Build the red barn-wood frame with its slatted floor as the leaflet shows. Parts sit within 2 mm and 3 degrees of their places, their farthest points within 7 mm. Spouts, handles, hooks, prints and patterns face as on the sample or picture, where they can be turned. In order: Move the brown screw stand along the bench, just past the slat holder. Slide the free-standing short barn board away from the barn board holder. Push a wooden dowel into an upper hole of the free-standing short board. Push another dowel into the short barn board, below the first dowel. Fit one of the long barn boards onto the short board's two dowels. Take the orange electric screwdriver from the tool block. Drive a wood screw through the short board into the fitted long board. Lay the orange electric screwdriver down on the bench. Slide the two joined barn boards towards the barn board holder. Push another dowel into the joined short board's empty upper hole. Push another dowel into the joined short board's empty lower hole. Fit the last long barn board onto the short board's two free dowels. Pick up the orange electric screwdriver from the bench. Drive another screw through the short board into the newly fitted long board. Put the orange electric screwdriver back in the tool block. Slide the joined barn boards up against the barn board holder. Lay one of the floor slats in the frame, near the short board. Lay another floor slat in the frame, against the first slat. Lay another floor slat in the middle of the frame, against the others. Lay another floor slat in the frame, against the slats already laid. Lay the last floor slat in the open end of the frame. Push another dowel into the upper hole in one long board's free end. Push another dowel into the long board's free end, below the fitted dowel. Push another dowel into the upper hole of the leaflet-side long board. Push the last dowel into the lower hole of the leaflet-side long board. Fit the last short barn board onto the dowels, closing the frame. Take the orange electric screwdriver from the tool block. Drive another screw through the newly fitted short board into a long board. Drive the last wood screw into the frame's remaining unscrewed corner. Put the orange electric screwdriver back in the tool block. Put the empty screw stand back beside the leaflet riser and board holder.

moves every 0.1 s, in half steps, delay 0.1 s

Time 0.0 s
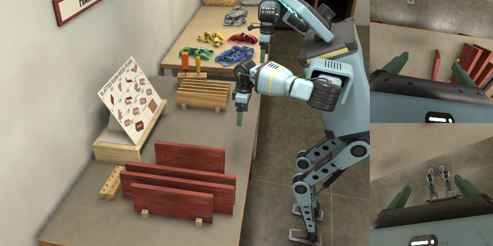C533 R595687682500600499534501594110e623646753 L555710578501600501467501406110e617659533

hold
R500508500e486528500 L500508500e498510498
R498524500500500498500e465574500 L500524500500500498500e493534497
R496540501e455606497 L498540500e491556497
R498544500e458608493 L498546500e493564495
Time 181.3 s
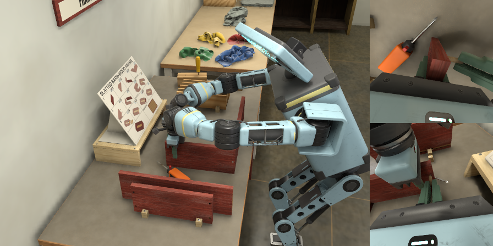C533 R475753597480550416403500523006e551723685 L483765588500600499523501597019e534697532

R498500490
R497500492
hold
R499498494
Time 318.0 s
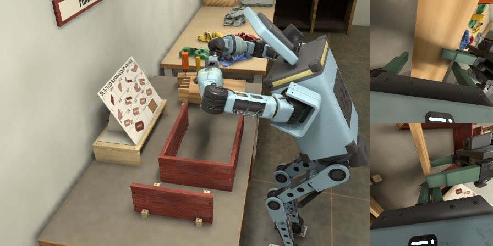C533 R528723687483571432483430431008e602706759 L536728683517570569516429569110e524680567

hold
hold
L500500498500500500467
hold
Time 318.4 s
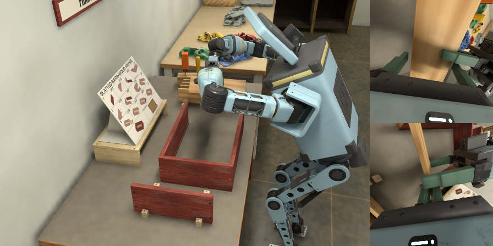C533 R528723687483571432483430431008e602706759 L537728684517570569516429569110e524680569

L500500500
hold
hold
hold
R500498500500500500516
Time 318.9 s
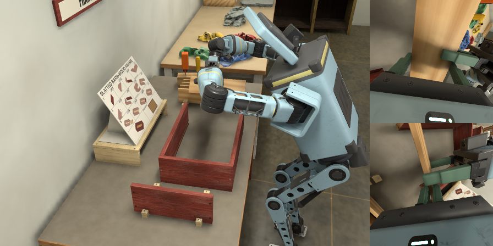C533 R528723687483571432483430431008e602707759 L537728684517570569516429569091e524680568

hold
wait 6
L500498500
hold
hold
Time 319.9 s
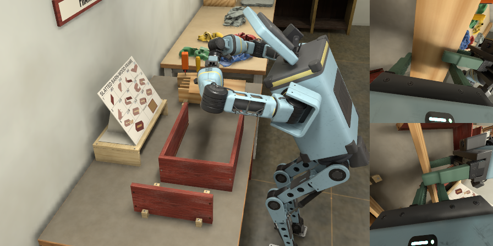C533 R528722687483571432483430431024e602706759 L537728684517571569516429569091e524680569

hold
R504492510
R505482519
R504472536502500500500
R501472546508500499500
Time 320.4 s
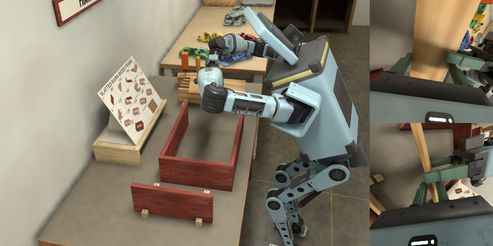C533 R529721689483571432483430431024e603706760 L537728684517571569516429569091e524680569

R492498550515500495500
R480528552525500494500e489478492 L500502500
R470548551531500493500e481478485 L500512500496500501500
R468554552533500491500 L500524500492500501500
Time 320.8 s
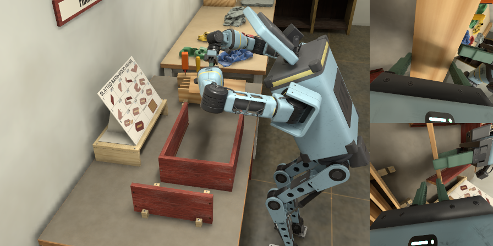C533 R527720699485579440482438423024e603701760 L537728684517571569516429569091e524680569

R468556552533500491500 L500548500485500505500
R468554552535500492500 L500572500475500506500
R468552554535500492500 L500590500469500507500e500494561
R468554554535502492500 L502602500465500508500e502496575
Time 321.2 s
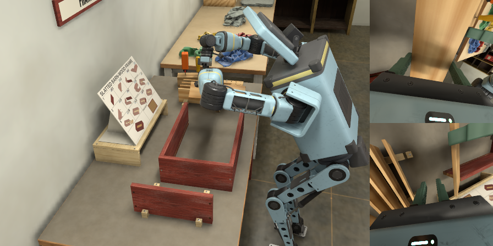C533 R520732711491592462478461411024e597699755 L537739683515579560518438577091e524679575

R468552552534502495500 L500604498463500508500
R470548550534500495500 L500604498463500508500
R473544545529500493500 L500594498467500509500
R477534536523500494500 L500576498473500508500
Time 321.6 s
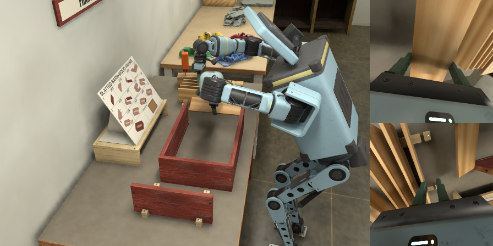C533 R513743722497599486476486404024e590698747 L537762683509593536522463590091e524681592

R486524525518500497500 L500552498481498505500
R492514513510500498500 L502532498488498502500
R497508507504500499500 L502514498
R498502502
